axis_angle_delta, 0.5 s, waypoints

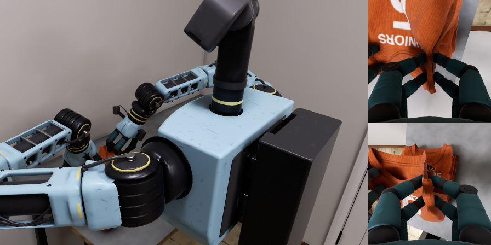R 454 -61 179, 32 34 -88, 11 -94 -32, 0, tips 19 -10 129, 19 6 128, -19 8 128, -19 -9 129. L 455 59 179, 32 -34 -89, 12 94 -32, 2, tips 18 11 129, 19 -8 129, -19 -8 128, -19 11 130. Base. Camera -217 526 747, 51 -73 -45, -79 -60 8

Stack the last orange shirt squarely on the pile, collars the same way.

right position: 3.2 -0.1 -3.5; rotation: 0.01 1.00 -0.01 7.9; thumb: -0.1 2.3 -1.3; index: 0.0 -3.2 -2.3; middle: 0.0 -3.3 -2.4; ring: 0.0 3.4 -2.5
left position: 3.2 0.0 -3.4; rotation: -0.06 1.00 0.00 8.1; gripper: 0.0; thumb: 0.0 -2.3 -1.4; index: 0.0 3.4 -2.6; middle: 0.0 3.3 -2.6; ring: 0.0 -3.7 -2.7
base: 0.0 0.0 0.0
